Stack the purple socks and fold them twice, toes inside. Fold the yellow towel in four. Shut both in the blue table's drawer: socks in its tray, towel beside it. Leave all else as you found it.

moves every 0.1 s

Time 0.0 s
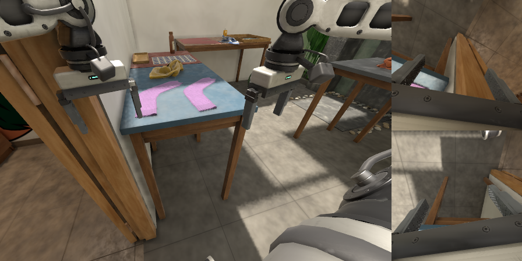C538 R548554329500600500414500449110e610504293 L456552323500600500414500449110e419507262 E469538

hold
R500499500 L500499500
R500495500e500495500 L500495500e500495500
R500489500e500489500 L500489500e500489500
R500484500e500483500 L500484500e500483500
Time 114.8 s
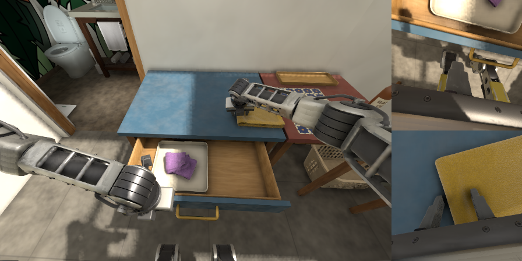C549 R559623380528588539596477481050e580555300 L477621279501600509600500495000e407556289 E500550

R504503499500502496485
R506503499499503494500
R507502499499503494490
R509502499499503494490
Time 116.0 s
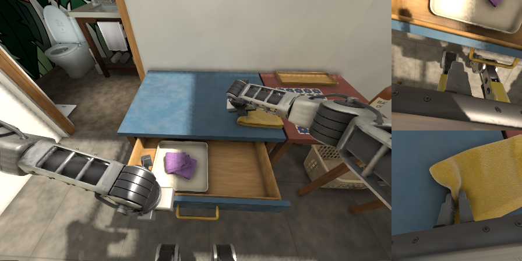C549 R564622378540584536591467477010e577554300 L477621278501600509600500495000e407556289 E500550

R506486499500498504495
R508472499500497506500
R509461499500496508500
R511456497500494508500
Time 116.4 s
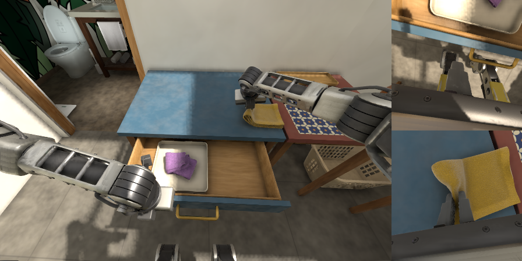C549 R567609378530587538595476481009e588549298 L477621279501600508600500495000e407556289 E500550

R512455495500492508500
R512455493500490508500
R512455492500489508500
R512454492500489508500
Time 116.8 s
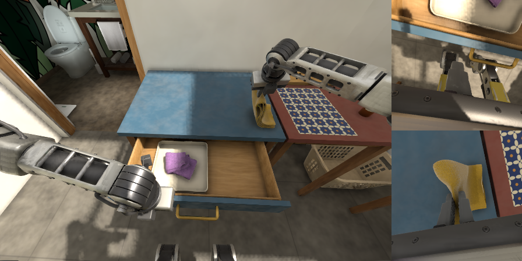C549 R573590374514590542599487495009e603541292 L477621279501600508600500495000e407556289 E500550

R512456493500490508500
R510465494499492506500
R507476496499494504500
R503488498500496503500
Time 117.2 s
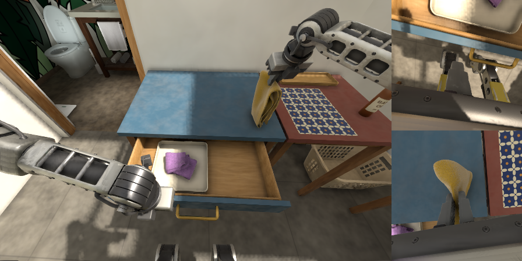C549 R576576372502591542600495506009e610536287 L477621279501600508600500495000e407556289 E500550

R501496500
hold
hold
hold
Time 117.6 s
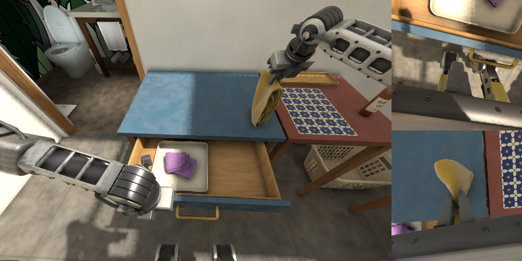C549 R577576372501591542600496507009e611535286 L477621279501600508600500495000e407556289 E500550

hold
hold
hold
hold
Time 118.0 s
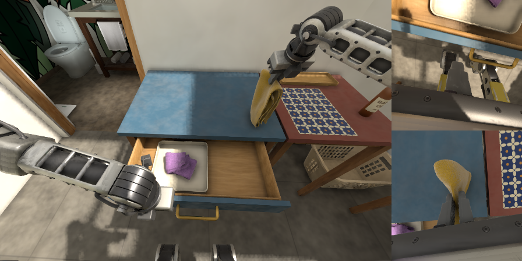C549 R576576372501591542600496507009e611535286 L477621279501600508600500495000e407556289 E500550

hold
hold
hold
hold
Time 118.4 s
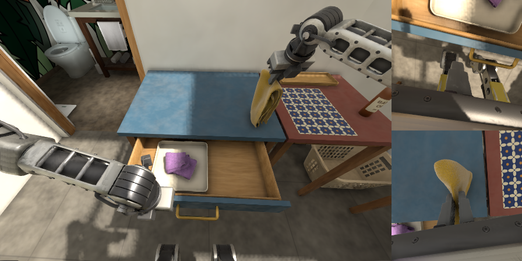C549 R576576372501591542600496507009e611535286 L477621279501600508600500495000e407556289 E500550

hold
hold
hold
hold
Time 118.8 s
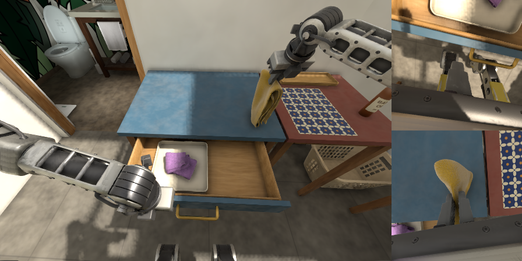C549 R576576372501591542600496507009e611535286 L477621279501600508600500495000e407556289 E500550

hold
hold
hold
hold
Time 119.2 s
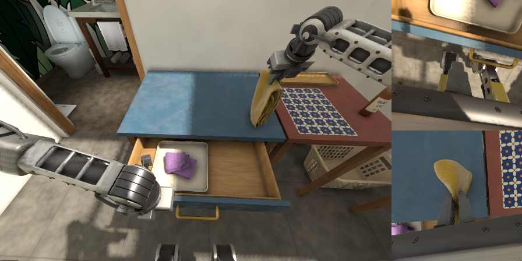C549 R576576372501591542600496507009e611535286 L477621279501600508600500495000e407556289 E500550

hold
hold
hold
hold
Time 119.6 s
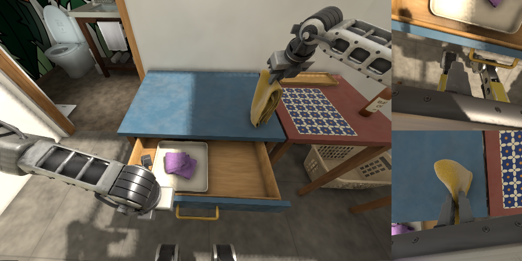C549 R576576372501591542600496507009e611535286 L477621279501600508600500495000e407556289 E500550

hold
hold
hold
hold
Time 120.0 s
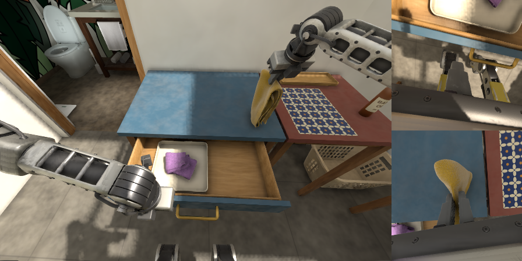C549 R576576372501591542600496507009e611535286 L477621279501600508600500495000e407556289 E500550

R495499495500493500500
R489499489500486500500
R483498483500478500500e509497492
R478497479500471500500
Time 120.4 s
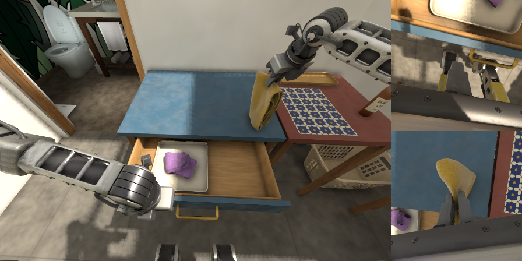C549 R571575367491591542595495530009e613535284 L477621279501600508600500495000e407556289 E500550

R475496476500467501500
R474497475500467501500
R475499475500467500500
R476502474500467500500
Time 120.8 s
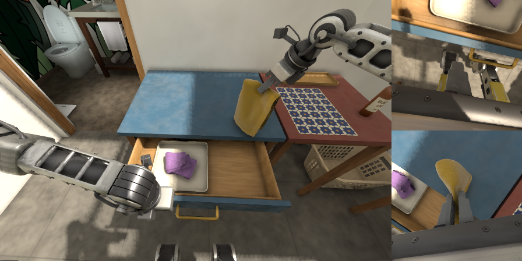C549 R560574356473590533570495571009e616535280 L477621279501600508600500495000e407556289 E500550

R477505473499467500500
R479508472499467500500
R480512472500468500500
R483516475501472499500
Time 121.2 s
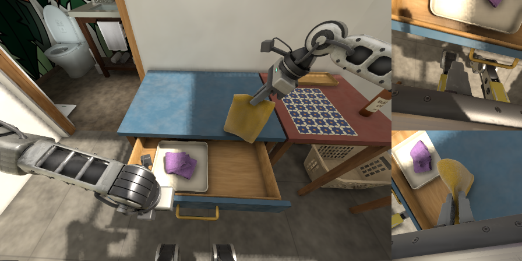C549 R551579345461591517530495595009e617538279 L477621279501600508600500495000e407556289 E500550

R487521481501478499500
R490525487501483499500
R494529495502490499500
R497532501503496499500
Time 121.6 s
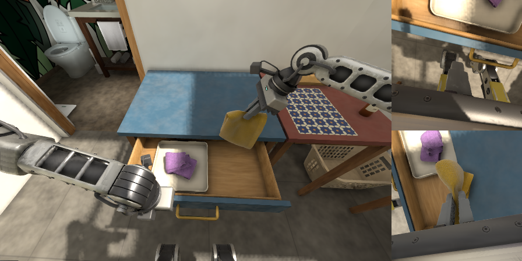C549 R547590340460591511510493599009e616542279 L477621279501600508600500495000e407556289 E500550

R499534505504499499500
R500534507504500499500
R501528506503501499500
R501520503502501499500
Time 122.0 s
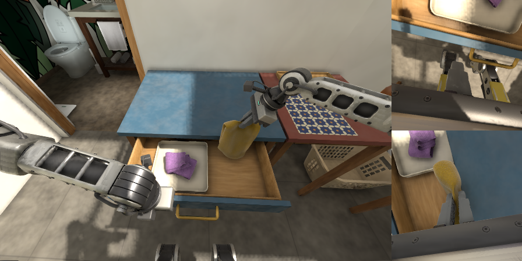C549 R547603343461591515510488599009e615547279 L477621279501600508600500495000e407556289 E500550

R500514497502501499500e502501497
R499513489503501499500
R499516481504501499500
R499522475505502498500
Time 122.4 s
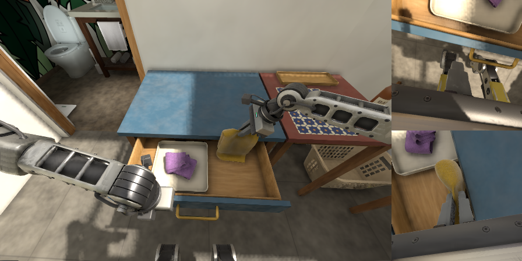C549 R547610337463591520512484598009e617549276 L477621279501600508600500495000e407556289 E500550

R499524472505502497500
R499525471504501497500
R499525471503501498500
R499525470502501498500
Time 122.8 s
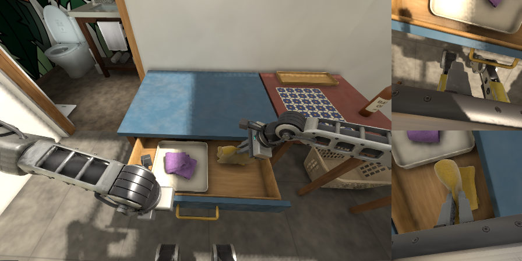C549 R546621324467591525514478597009e620552269 L477621279501600508600500495000e407556289 E500550

R499525470502501497500
R498525471501500497500
R498526473499499498500
R499526474498499498500
